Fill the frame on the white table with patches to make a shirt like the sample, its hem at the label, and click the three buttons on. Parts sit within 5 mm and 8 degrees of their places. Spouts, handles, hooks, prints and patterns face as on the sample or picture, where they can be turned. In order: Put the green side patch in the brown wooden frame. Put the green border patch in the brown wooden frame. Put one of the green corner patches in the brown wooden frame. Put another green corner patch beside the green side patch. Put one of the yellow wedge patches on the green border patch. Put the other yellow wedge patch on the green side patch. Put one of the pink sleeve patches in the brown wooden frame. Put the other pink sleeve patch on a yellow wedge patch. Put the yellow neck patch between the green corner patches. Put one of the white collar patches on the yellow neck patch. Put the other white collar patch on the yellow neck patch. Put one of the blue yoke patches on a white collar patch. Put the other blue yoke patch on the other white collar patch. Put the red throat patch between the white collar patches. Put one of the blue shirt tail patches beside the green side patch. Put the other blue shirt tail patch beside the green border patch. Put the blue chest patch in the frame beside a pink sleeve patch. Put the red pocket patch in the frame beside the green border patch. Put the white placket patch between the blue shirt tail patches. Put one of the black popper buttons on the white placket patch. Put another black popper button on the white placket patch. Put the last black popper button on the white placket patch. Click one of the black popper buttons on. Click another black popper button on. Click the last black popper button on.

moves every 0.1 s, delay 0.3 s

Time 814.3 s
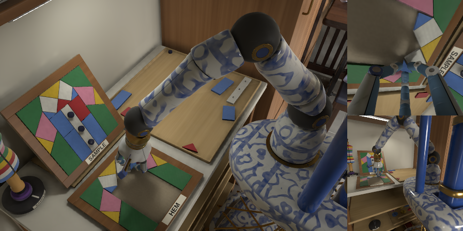C547 R469701387482597518436474572013t500485646i513507646m488507645e540586382

hold
Rt500503499i494497497m505498498
Rt500501499i498499499m502499499
Rt500499500i501500500m499500500
Rt500499500i501501500m499501500
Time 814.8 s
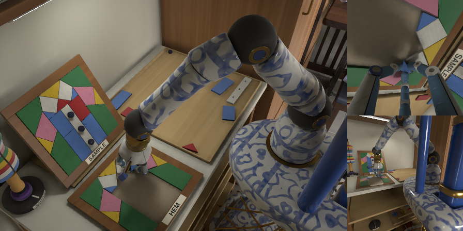C547 R469702387483597518435475572013t500485646i512507646m487507646e540586382

Rt500498500i502501500m499501500
hold
R500500501
R498500503t500501500
R495500505t500501500
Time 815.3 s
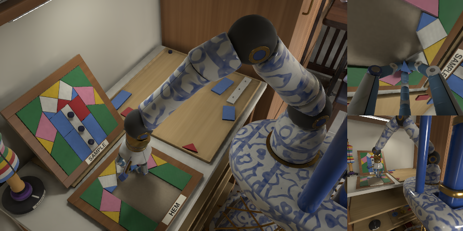C547 R469702387483597518435475572017t500483646i514508646m486508646e540586382

R495500505
R498500504
R499500502
hold
R501497499499500499500
